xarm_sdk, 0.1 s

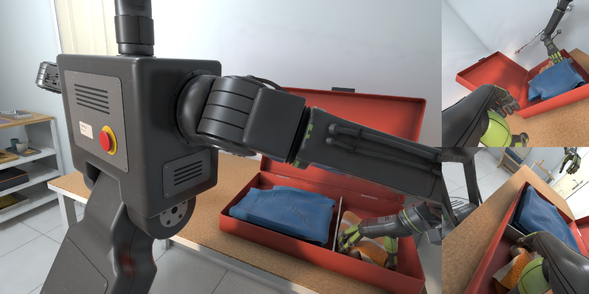R 404 -388 29, -1 4 -100, -15 99 4, 96, tips 15 -12 123, 21 106 124, 4 107 125, -13 107 122, -28 104 102. L 373 224 201, 26 -39 -88, -47 75 -47, 42, tips 15 -18 124, 21 -75 125, 4 -75 125, -13 -76 122, -28 -77 110. Base. Camera -253 -436 501, 73 61 -33, 65 -76 4
right.set_servo_cartesian([404.3, -388.3, 29.3, 177.5, -0.3, -171.5])
right.set_gripper_position(850)
right.move_thumb(15.0, -12.5, 122.9)
right.move_index(21.2, 106.1, 124.1)
right.move_middle(3.8, 106.9, 125.3)
right.move_ring(-12.9, 106.6, 121.7)
right.move_little(-28.0, 104.0, 102.5)
left.set_servo_cartesian([373.2, 223.6, 201.1, -152.1, 0.6, -147.7])
left.set_gripper_position(369)
left.move_thumb(14.9, -18.5, 124.5)
left.move_index(21.2, -75.0, 125.2)
left.move_middle(4.0, -75.2, 125.1)
left.move_ring(-12.5, -75.6, 121.6)
left.move_little(-27.6, -77.5, 109.6)
base.move(0.0, 0.0, 0.0)

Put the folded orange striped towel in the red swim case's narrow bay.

right.set_servo_cartesian([405.1, -388.2, 49.3, 178.4, -0.2, -172.2])
right.move_thumb(15.0, -9.0, 123.9)
right.move_index(21.2, 104.1, 124.6)
right.move_middle(3.7, 106.4, 125.4)
right.move_ring(-12.9, 101.6, 121.7)
right.move_little(-28.0, 101.0, 104.0)
left.set_servo_cartesian([373.2, 223.7, 201.1, -152.1, 0.6, -147.7])
left.set_gripper_position(370)
left.move_thumb(15.0, -18.8, 124.5)
left.move_index(21.2, -74.9, 125.2)
left.move_middle(4.1, -75.0, 125.0)
left.move_ring(-12.5, -75.4, 121.6)
left.move_little(-27.5, -77.2, 109.6)
base.move(0.0, 0.1, 0.0)
